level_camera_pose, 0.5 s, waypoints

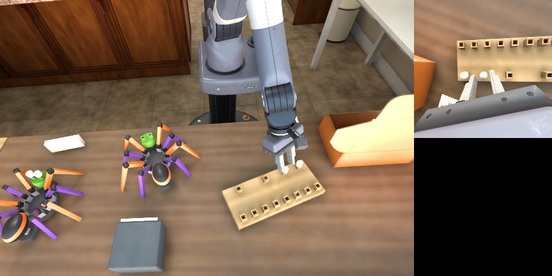R 191 614 346, 21 93 -29, -81 0 -59, 31. Base. Camera 687, -6 80 59, 100 7 0
R548654336521593471419500441031 B500500500

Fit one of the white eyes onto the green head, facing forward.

R548659336
